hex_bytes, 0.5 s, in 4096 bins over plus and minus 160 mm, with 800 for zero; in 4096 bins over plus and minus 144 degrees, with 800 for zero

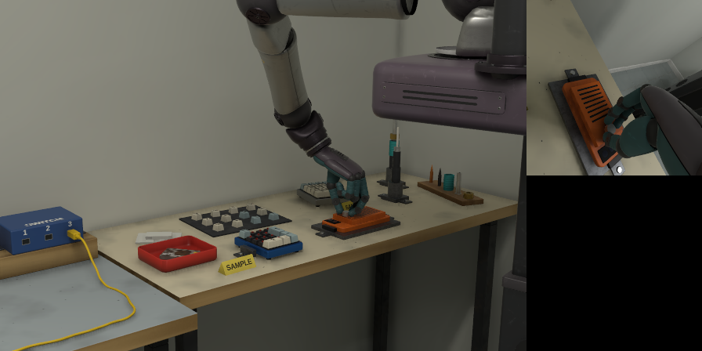R 174 446 1544, 0 100 0, 96 0 -29, 10, tips 15 35 124, 24 59 126, 6 62 126, -10 40 66, -22 40 59. Base. Camera 1311, 0 24 97, 100 0 0

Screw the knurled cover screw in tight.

8148188097FD800A7EFFF8198A47C67EF7A77E78047A77DF8017FF7BC80A80C7DC800800800
